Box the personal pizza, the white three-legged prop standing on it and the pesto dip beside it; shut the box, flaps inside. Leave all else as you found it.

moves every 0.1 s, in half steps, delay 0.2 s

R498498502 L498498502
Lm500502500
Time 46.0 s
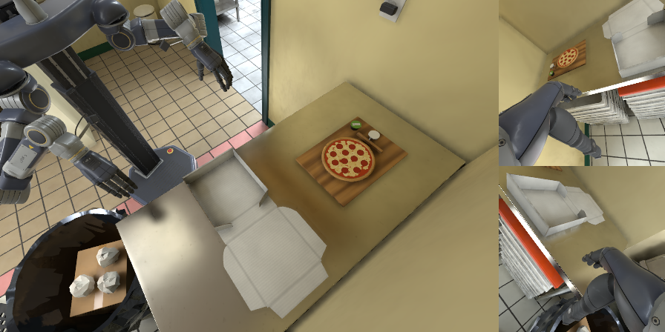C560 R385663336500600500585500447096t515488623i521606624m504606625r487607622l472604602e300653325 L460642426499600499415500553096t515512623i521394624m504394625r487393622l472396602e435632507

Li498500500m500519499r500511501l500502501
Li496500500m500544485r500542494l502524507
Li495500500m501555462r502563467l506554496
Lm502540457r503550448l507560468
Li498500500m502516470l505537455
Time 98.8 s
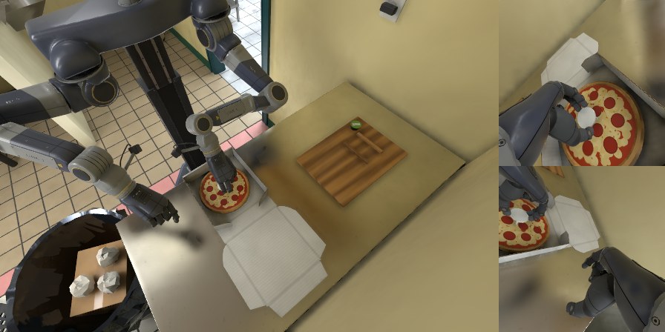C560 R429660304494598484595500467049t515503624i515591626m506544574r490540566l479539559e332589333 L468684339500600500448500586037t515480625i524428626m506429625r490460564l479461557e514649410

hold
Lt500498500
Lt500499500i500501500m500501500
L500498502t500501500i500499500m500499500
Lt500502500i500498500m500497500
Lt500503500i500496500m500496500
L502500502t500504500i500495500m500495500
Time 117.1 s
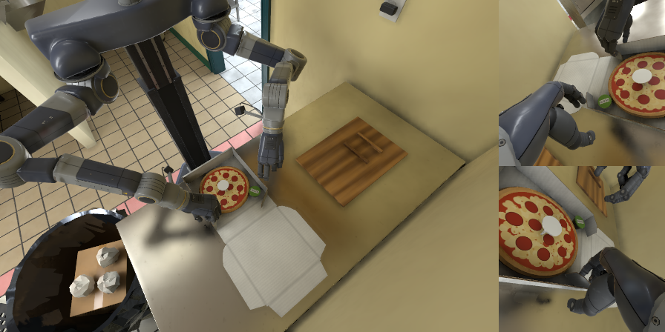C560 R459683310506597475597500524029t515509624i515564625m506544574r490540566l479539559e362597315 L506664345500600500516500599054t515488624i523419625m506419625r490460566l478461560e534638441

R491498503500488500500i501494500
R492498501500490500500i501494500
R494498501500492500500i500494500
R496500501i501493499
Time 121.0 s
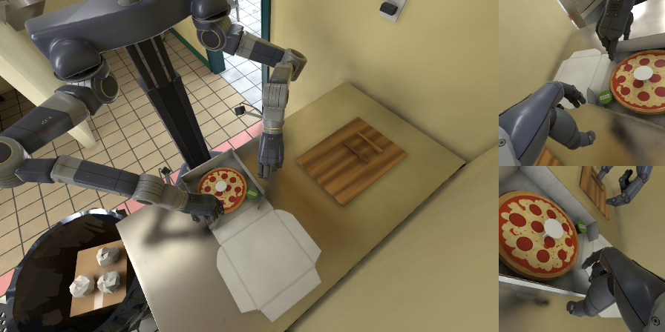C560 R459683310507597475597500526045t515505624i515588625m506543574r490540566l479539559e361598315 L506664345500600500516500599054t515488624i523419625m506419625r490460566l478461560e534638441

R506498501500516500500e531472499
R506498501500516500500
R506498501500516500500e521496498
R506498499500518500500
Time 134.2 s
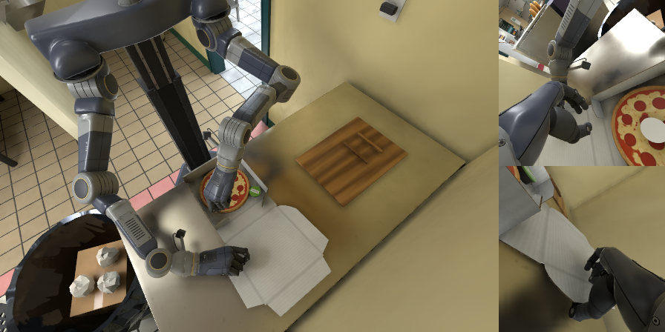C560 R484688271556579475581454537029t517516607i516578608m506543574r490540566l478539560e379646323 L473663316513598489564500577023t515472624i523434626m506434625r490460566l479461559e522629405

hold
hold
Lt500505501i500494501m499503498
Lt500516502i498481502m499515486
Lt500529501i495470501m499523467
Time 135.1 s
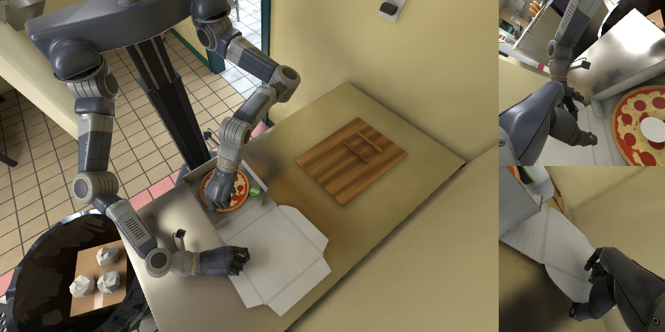C560 R484688272556579475581454536029t516516607i516578608m506543574r490540566l478539560e379646323 L473664316513599489564500577054t515499626i519403627m505456593r490460566l479461559e522629405

Lm500501497
Rt499500499
hold
hold
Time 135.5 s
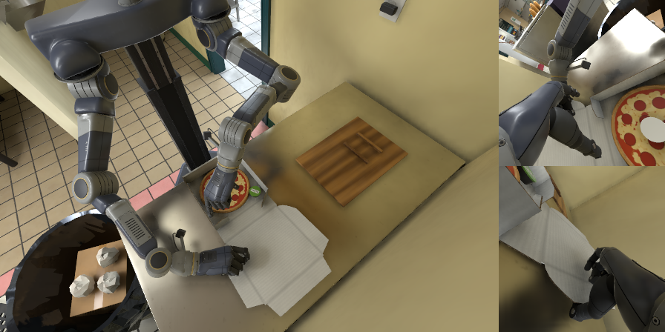C560 R484688272556579475581454536029t516516607i516578608m506543574r490540566l478539560e379646323 L473664316513599489564500577072t515512623i515394624m506456575r490460566l479461559e522629405

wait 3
R501496504 L544504502487500502500t500488502i500513502
L587510503477500504500t500484500i500518498
R503496505 L605512506473500505500t500486498i500515495
R505498505t500500499 L605514504473500505500t500490493i500512485e518540570
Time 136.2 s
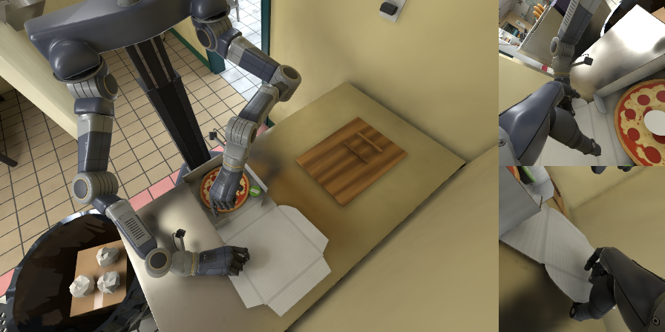C560 R484688272556579475581454536029t516517607i516578608m506543574r490540566l478539560e379646323 L477664315513598485564503577067t516509624i515398625m506457575r490460566l479461559e524631408

R503498505500498500500 L603514502475500504500t500489486i500510485
Rt501500500 L601514501475500504500t500490485i500504492
R499496504 L599514501473500505500t499496491i500502496
R501496504 L599514501473500505500t499499498i500501499
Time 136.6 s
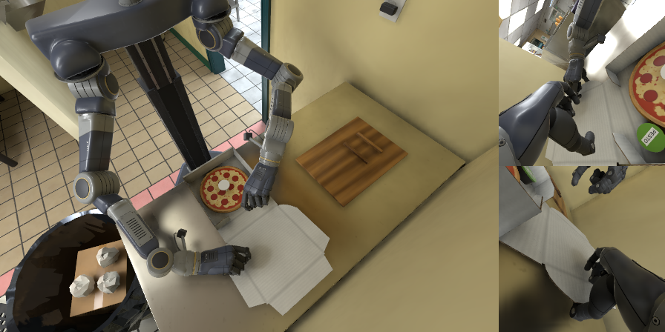C560 R485688272556579476581454537028t516517607i516578608m506543574r490540566l478539560e380646323 L503667315509593463564523574034t516488614i516421609m506457575r490460566l479461559e528641424

R501498506 L597514501473500503500t500497501i501505498m500500498r500500499l500500499
R501498504 L593520500475500504500t500498500i500501500m500500499r499500500l501500500
R501498504 L574534495481500503500t501494498i501504499m500500498r500500498l500500499
R499498504498498500500 L551548487488500500500t501500498i500498500m500500501r500500501l500500501
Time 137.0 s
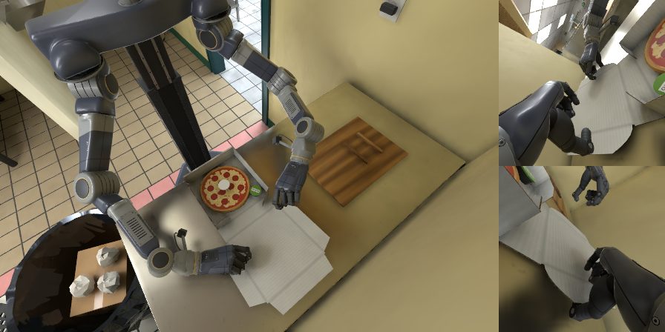C560 R485688272556579476581454537029t516516607i516578608m506543574r490540566l478539560e380646323 L525670314506583445562540568029t515484609i516424607m506457574r490460565l478461559e525650431

L529560483e485504469
R498498502500500500500 L513566482e485500467
R500496502 L500556486e485504471
Rt499500500 L491540492e485506481
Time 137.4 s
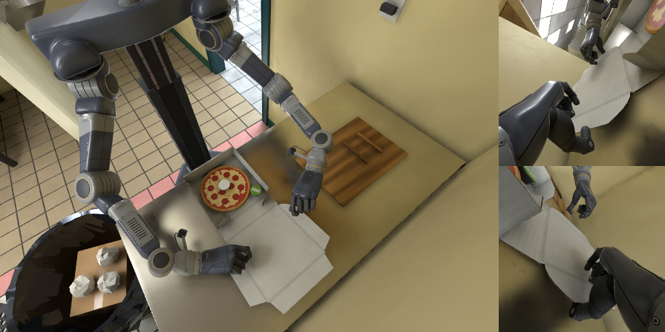C560 R485688272556579476580454538029t516516607i516578608m506543574r490540566l478539560e380646323 L536682310505579439561546564028t516483607i516423607m506457574r490460566l478461560e521653427

L480518488e488504486
L471502483e490500486
Rt499500499 L465498480e491500484
L471498483e493500484
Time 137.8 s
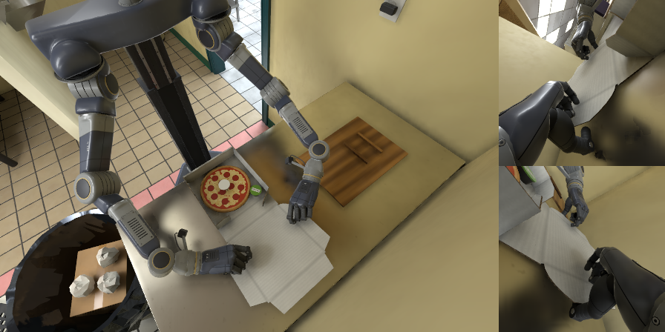C560 R486688272556579476580454538029t516516607i516578608m506543574r490540566l478539560e380646323 L533690307505579439561545565029t516483607i516423607m506457574r490460566l478461560e518655423

L481498491e496500489
L492498499e497498493
Le499498496
hold
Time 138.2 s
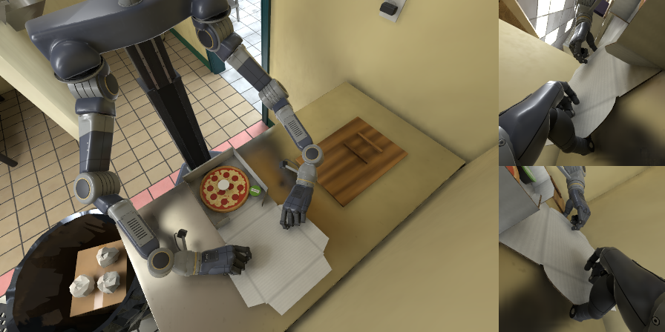C560 R485688272556579476581454538029t516516607i516578608m506543574r490540566l478539560e380646323 L529690304506579439561545565029t516484607i516423607m506457574r490460566l478461560e516655421

R501500504500500502500 L496498501500498500500
R503508505498506514500 L496500499511494494500
R505518505496512526500t501500499 L496504497522488488500
R506516503493514529500 L497502495525486484500
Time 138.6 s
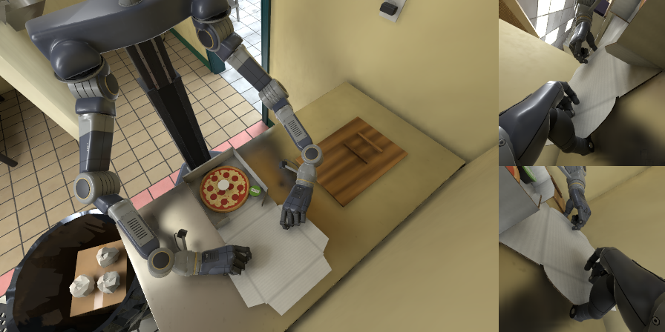C560 R485689272554580475582456537029t515516607i516578608m506543574r490540566l478539560e380646323 L529691304507580441561544566029t516484607i516423607m506457574r490460566l478461560e516655421

R508508503493514531500e513444472 L497502495525486484500t501499499
R508504503495514532500e524432470 L497502495527486484500
R507504505495514532500 L495502495527484482500
R507506505493514531500 L495500495525484482500e511448461
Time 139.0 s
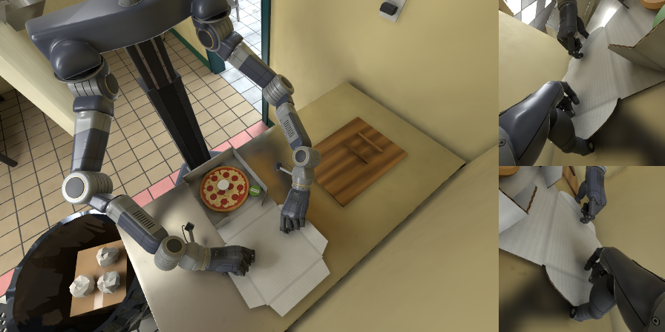C560 R485692271532589467593477530029t515516607i516577607m506543574r490540566l478539560e380638318 L530693303521589458558523578030t516484607i516422607m506457574r490460566l478461560e521649420

R507504505493514531500 L497500495525484482500
R506502503493514531500t501501499 L498498498527484482500t500498499
R504500503492516533500 L498496498527484482500
R506496503492516533500t501501499 L497492495527484482500
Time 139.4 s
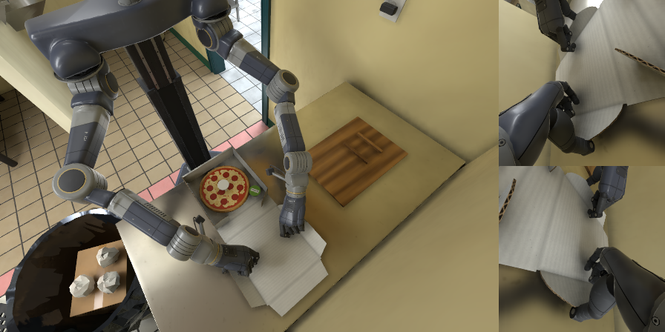C560 R485694271508592461598500521029t516516607i516577607m506543574r490540566l478539560e387624314 L530694303535591480550500586029t516484607i516423607m506457574r490460566l478461560e523639413

R508492503493514529500i499501502 L497490495525486484500i499500502
R509488508496506511500 L498492498516490489500i499499502
R512484512500498490500i499503503e496496497
R517480519504490476500e470512495 Li499497502
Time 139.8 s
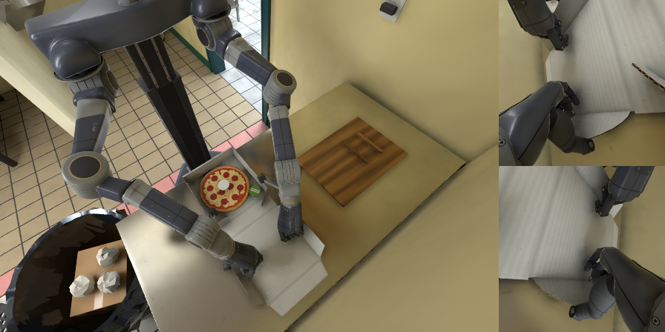C560 R486693271486589457597521512028t517517607i516575607m506543574r490540566l478539560e400613314 L530693303546589500541479589028t517483607i516425607m506457574r490460566l478461560e519631402

R518478523505486470500i500501500e460530495
R520482526505486468500i500499499e462544499 Lt499500498i499496502
R522486524507486469500e466558506 Li499495502
R522492524508484467500e471572513
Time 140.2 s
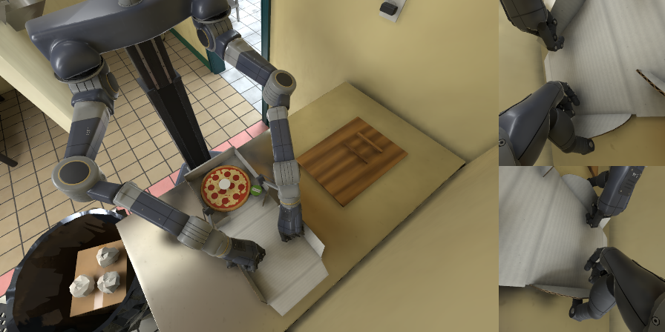C560 R489690273503591459598505519029t516516607i516578609m506543574r490540566l478539560e394616313 L530693303547588502540477589027t516483607i516425607m506457574r490460566l478461560e519630401

R520496524508484467500i500500499 Li499494502
R516500523508486467500
R513508520506486466500 Li499495501
R507514516505486470500
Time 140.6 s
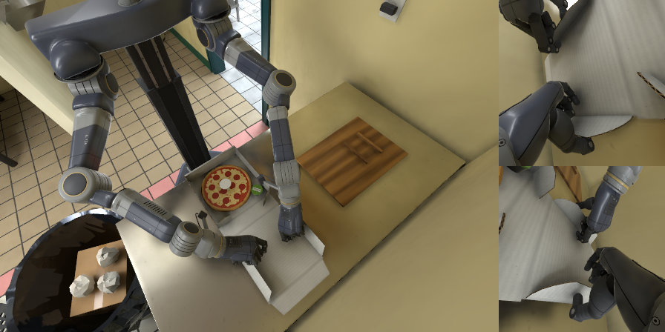C560 R494688278532589467593477530029t516516607i516577608m506543574r490540566l478539560e386630315 L531693303547588502539477589028t516483607i516423608m506457574r490460566l478461560e519630401

R504518511504490476500 L494498499500500500500
R503512509503494484500 L489490496493504505500t499501499
L481482493486508510500
L475480492480512513500i500499499
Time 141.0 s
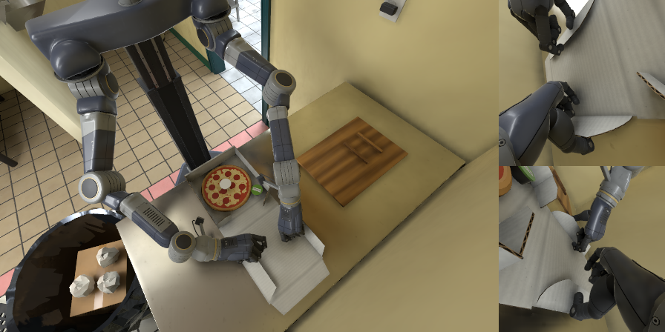C560 R497690280552581474583459537028t515518606i516577607m506543574r490540566l478539560e385645322 L530693303547588501540478589029t516483606i516421608m506457574r490460566l478461560e519630401

L471480491475514516500i500503499e513520529
Rt502498500 L471482491473516518500t501500499i501503499e509526530
L471486489471516517500e501534527
L471492489471516517500t502500499i500501500
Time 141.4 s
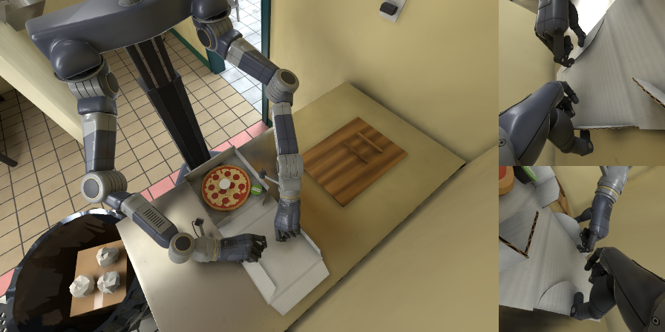C560 R497690280553581474583458537027t515518606i516577607m506543574r490540566l478539560e385646323 L526689300536591482549498587030t514484607i516421608m506457574r490460566l478461560e522634407

Rt502498500 L471496489471516517500i500501500
L473502491471514517500
L479508494473514518500
L486512498475514516500t502500499
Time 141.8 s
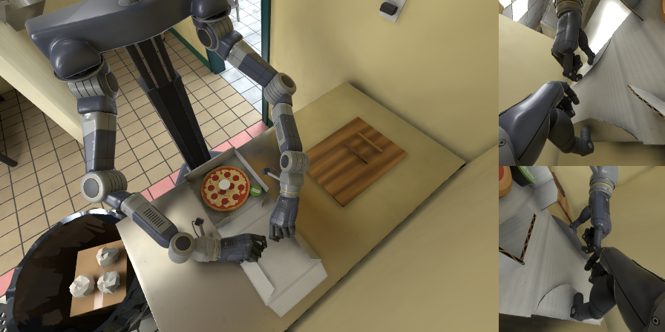C560 R497690280553581474583458537028t515517606i516577607m506543574r490540566l478539560e385646323 L521688297523589461557520580030t515484607i516422608m506457574r490460566l478461560e521643413

Rt503498500 L490514500477512514500
R499506504 L493510503486506508500
hold
hold
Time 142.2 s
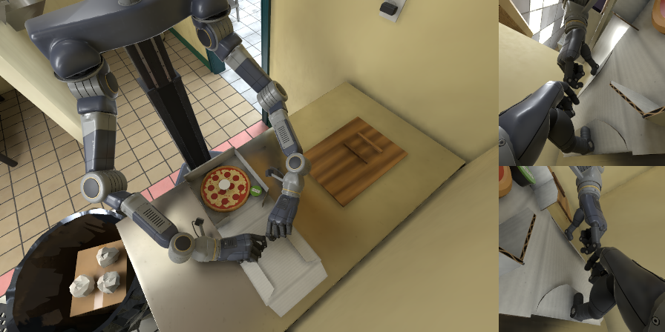C560 R497690280553581474583458537028t515517607i516577607m506543574r490540566l478539560e385646323 L517690295508581442561542567028t516483606i516423608m506457574r490460566l478461560e515653415

hold
Rt503497500
Lt502502500
hold
hold
Rt504498500
Lt502502500
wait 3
R497506504502500500500 L500500502
R496498501501502506500 L503492505505498497500
R492488497498506514500 L509484508511494494500
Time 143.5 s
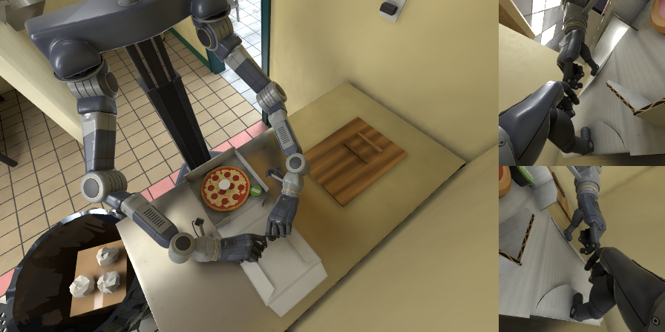C560 R497689280553581474583458537029t516516607i516577607m506543574r490540566l478539560e386646323 L517690295508581442561542567029t516483607i516423608m506457574r490460566l478461560e514653416

R487482492495510519500 L514480511518490491500
R482482487494512521500 L520482514520488487500t500502500
R478488484496512524500t500499499e501438472 L524488516520488487500e529456495
R477494482496510524500t499500499e506438477 L526492517520490487500t499501499e526456492
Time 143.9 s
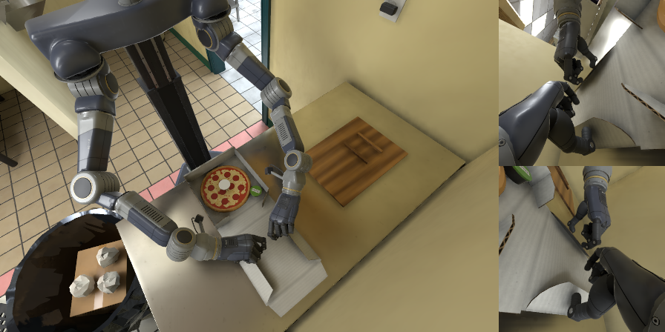C560 R495688279544585471588466534030t519515607i516577607m506543574r490540566l478539560e384640320 L519688296514585449560534573030t517484607i516423608m506457574r490460566l478461560e518649416

R477502482494510521500t498500499 L528484517518490489500t499499500e521458494
R478506484495508515500t497501499 L526476517514492492500
R487502492499504508500t498501500 L514482513507496495500
R494498499 L503492507502498498500
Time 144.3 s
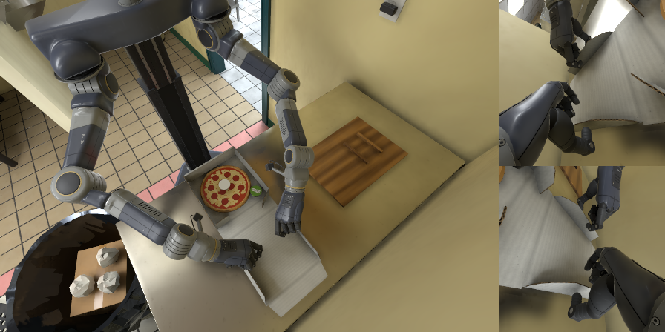C560 R489687274524590464595485527029t518516607i516577607m506543574r490540566l478539560e383628315 L526684301527590465555515582030t517484607i516423608m506457574r490460566l478461560e524640416

hold
L498498502
hold
hold
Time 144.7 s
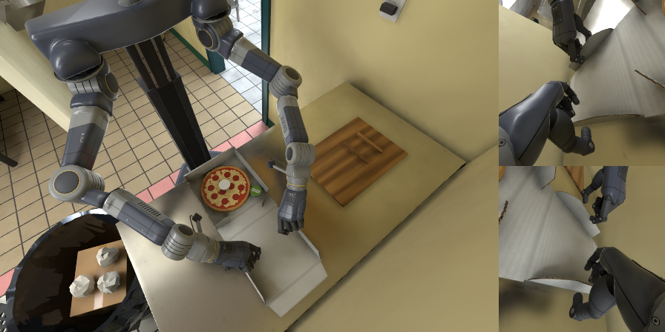C560 R488688273522591464596487526028t516517607i516577607m506543574r490540566l478539560e384626314 L527683302528590468554513583030t516484607i516423608m506457574r490460566l478461560e526638416

L496498501
hold
L496500501
hold
hold
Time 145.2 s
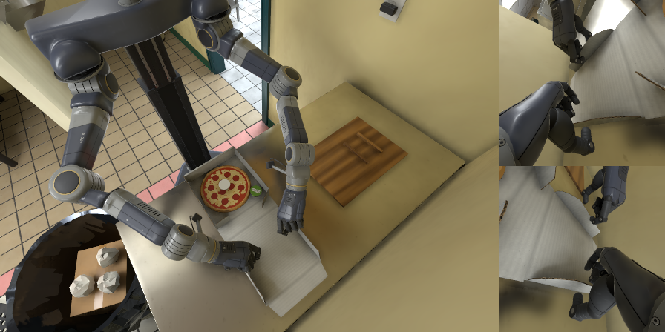C560 R488688273522591464596487526028t516517607i516577607m506543574r490540566l478539560e384626314 L527683301528590468554513583030t516484607i516423608m506457574r490460566l478461560e526638415

L499498504
Lt500500501i500499502
Lt501504508i499493510
Lt501513515i498483516
Lt498522514i499478512
Lt499522507i501485505
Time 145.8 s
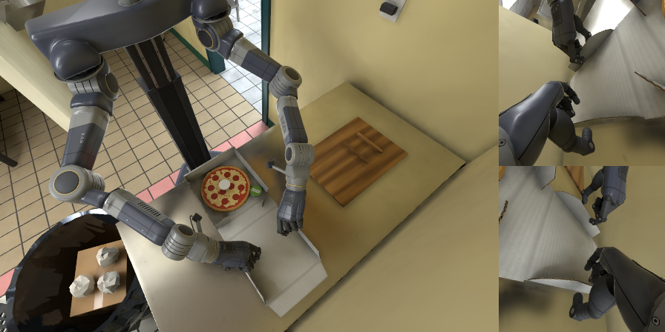C560 R488688273522591464596487526028t516517607i516577607m506543574r490540566l478539560e384626314 L527683301528590468554513583032t517485610i516420612m506457574r490460566l478461560e526638415

Li501494501
Lt500505500i501498501
Lt499502500i500497500
hold
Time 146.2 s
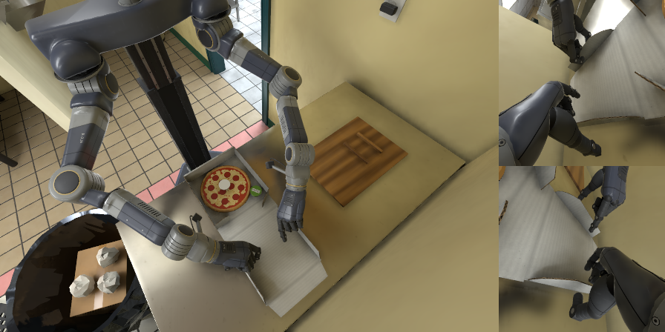C560 R488688273522591464596487526028t516517607i516577607m506543574r490540566l478539560e384626314 L527683301528590468554513583068t516510623i515398624m506457574r490460566l478461560e526638415

Lt500501500
hold
Li500499500
hold
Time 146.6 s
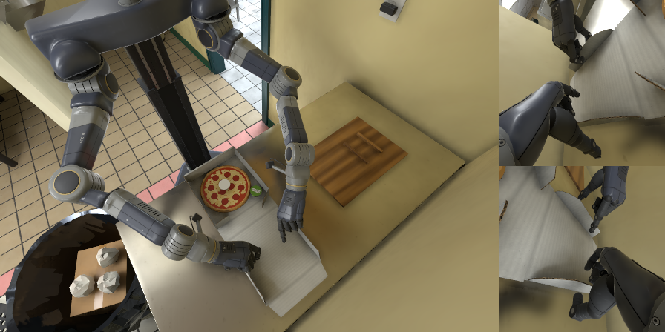C560 R488688273522591464596487526028t516517607i516577607m506543574r490540566l478539560e384626314 L527683301528590468554513583071t515512623i515395624m506457574r490460566l478461560e526638415

hold
R507504481496492513500t501505499i501496500 L492470511t500492501i500504501
R514506464492484525500t501506499i501495500 L487446518500498500500t500484501i500511501
R514500476495486517500 L486456524500486502500t500485501i500512501
R505498493499494508500i500495500 L481476529501474504500t500488500i500510500
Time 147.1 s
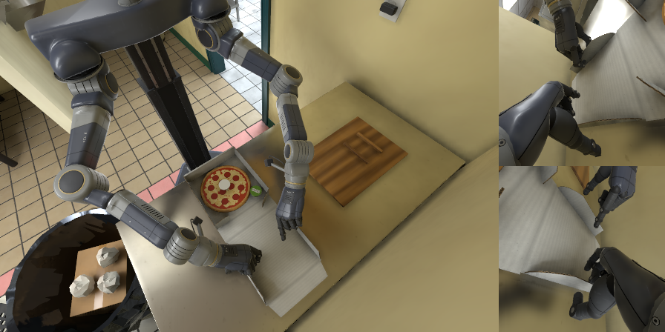C560 R488688271519591463595491528027t516518607i516577607m506543574r490540566l478539560e387625314 L526681302528590468555513583068t516510624i515397625m506457574r490460566l478461560e526637416

R498498498i500495500 L474486530501468504500t500488500i500510500e511492516
Rt500501500i500495500 L473492530501464504500t499493500i499511500e506496511
Rt499496500i500495500 L473494530501464506500t500494500i500509500
Ri500495500 L476494530501464506500t500496500i500501500r500500499
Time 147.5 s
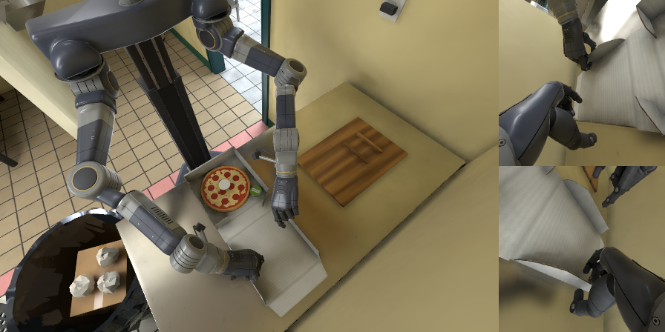C560 R490689267514592462594501535019t517523606i517570607m506543574r490540566l478539560e396624315 L522674308531591473540513591043t516492624i515412626m506457574r490460566l478461560e530634421

Ri501495500 L477494528501464506500t500490499i501504499m500500498r500500497l501500498
Ri501495500 L477494528501464506500t500501500i500501500m500499500r500500499l501500500
Rt500499500i501495500 L474496530501464504500t500498500i500507500m500500499l500500499
Ri500495500 L474494530501464504500t500504500i499500500m500500501r500500502l500500501e490508486
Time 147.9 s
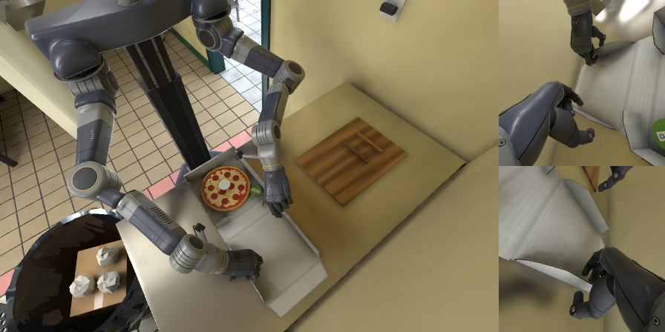C560 R490689267514591462594500535019t516519606i518563608m506543574r490540566l478539560e396624315 L516673315533593484510514599028t515482624i515421625m506457573r490460565l479461559e529637423

Ri500495500 L474494530501464506500i500499500r500500501
Ri500495500 L477492528501464506500
Ri501495500 L479494529501464504500
Ri501495500 L476496530501464504500
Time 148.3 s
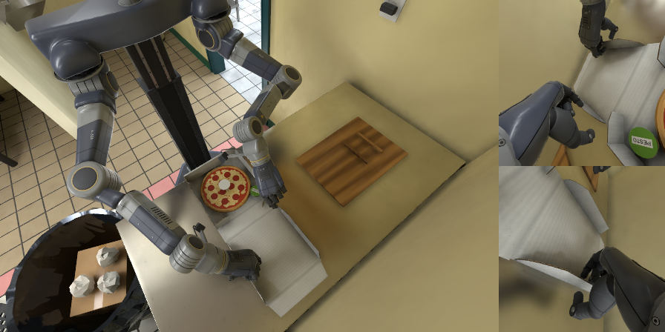C560 R490689267514591462594500535017t516518606i518558608m506543574r490540566l478539560e396624315 L512672321532594492485513598031t515485624i515422625m506456574r490460566l479461559e527640420

Ri500499499 L477500528501466504500
Rt500504500i500498498m500500499r500500499l501500499 L482508523501470504500
Ri500498500m500500501r500500501l501500500 L487524516502482502500e490508490
Rt501504500m500500501r500500501 L492538509
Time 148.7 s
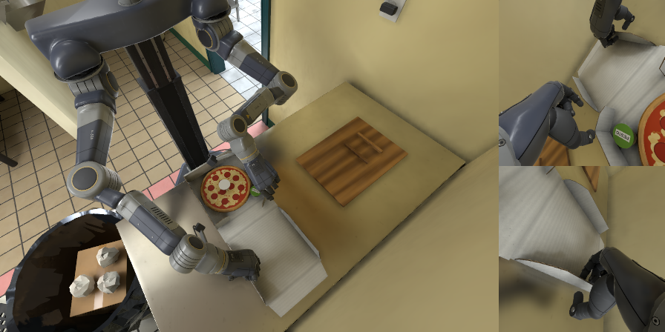C560 R490689267514591462594500535014t516519606i519553607m506543574r490540566l478539560e396624315 L506672328529596502456511589032t515486624i515421626m506456574r490460566l479461560e523643416

Rt501505500m500500501r500500501 L495544505
Rt501505500 L493540505500500500500
Rt501505500r500500499 L479524506
Rt500505500 L466506510
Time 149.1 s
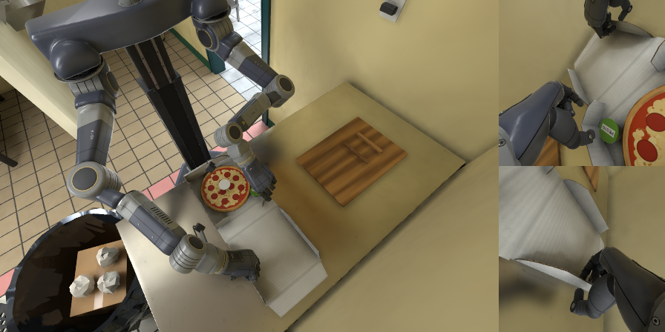C560 R490689267514591462594500535008t517524606i519551608m506543574r490540567l479539560e396624315 L505679330528596504451510587032t515486624i515421626m506456574r490460566l479461560e520646415

Rt500505500 L463500516
Rt500505500 L468498519
Rt500505500 L481498515
Rt500505500
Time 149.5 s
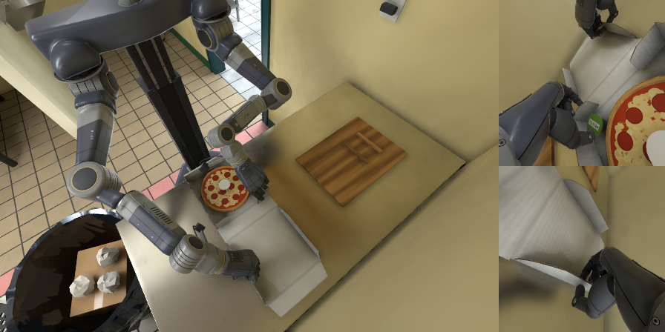C560 R490689267514591462594500535001t517531606i519551608m506543574r490540566l479539560e396624315 L498682332528596504451510587032t515486624i515421626m506456574r490460566l479461560e518649415

Rt500505500
Rt500502499i500498499m500500499
Rt501503497i501496497m500500497r500500498l500500498
Rt501505496i501494496m500500497r500500497l500500497
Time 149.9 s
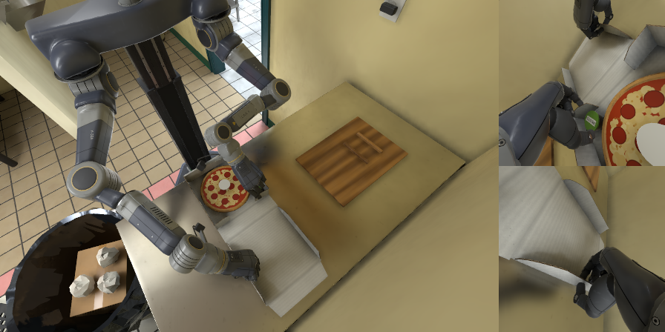C560 R490689267514591462594500535000t517535607i519551608m506543574r490540566l479539560e396624315 L496682333528596504451510587032t515486624i515421626m506456574r490460566l479461560e517650415

Rt501503498i501496498m500500497r500500497 L502500502
R499500504t500502499i500497499m500500497r500500497l501500497
Rm500500497r500500497
Rm500500497l500501498
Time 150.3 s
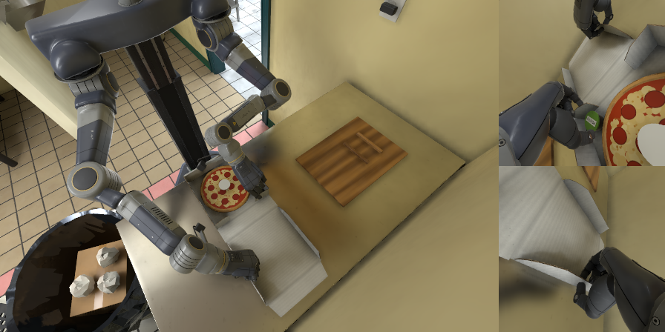C560 R490689267514591462594500535000t518535606i519550607m506543571r490540563l479539557e396624315 L497683333528596504451510587032t515486624i515421626m506456574r490460566l479461560e517650415

Rr500501498
hold
R497492504498500500500
R495480507496500499500
R492466511494500497500
